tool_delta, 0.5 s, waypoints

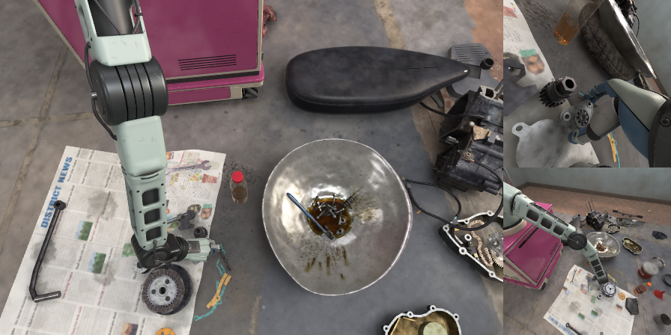R -155 1050 117, -1 99 -13, 98 4 21, 61, tips 13 2 105, 20 75 106, 5 77 105, -8 36 47, -18 35 43. Camera 1091, 0 94 35, 100 0 0

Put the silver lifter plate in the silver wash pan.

R479514457500500500486t500515500i499495500m500492499r500499500l501499500
